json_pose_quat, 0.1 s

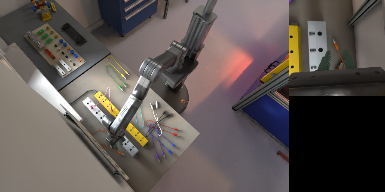R 769 164 110, 21 42 -88, 97 2 24, 32. Base. Camera 808 355 1302, -31 -25 -92, -71 71 5
{"arm": {"position": [0.769, 0.164, 0.110], "rotation": [0.068, -0.662, -0.709, -0.232], "gripper": 0.032}, "base": [0.000, 0.000, 0.000]}

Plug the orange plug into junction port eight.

{"arm": {"position": [0.780, 0.165, 0.091], "rotation": [0.066, -0.662, -0.709, -0.235]}}
